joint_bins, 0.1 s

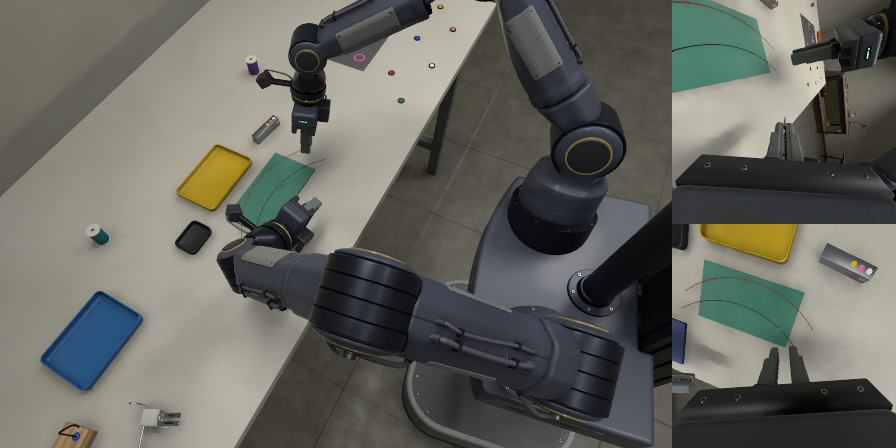R joints 1 44 10 77 -20 58 3, 582 -154 880, 8 17 -98, 22 -96 -15, 14. L joints -2 51 -2 84 48 66 125, 510 -3 890, -16 -87 -47, -40 -38 84, 2. Torso joints 451. Camera 282 408 1619, 21 -46 -87, -95 -31 -6

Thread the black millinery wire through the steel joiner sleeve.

128 129 129 127 126 130 123 33 132 127 131 135 138 124 128 11 128
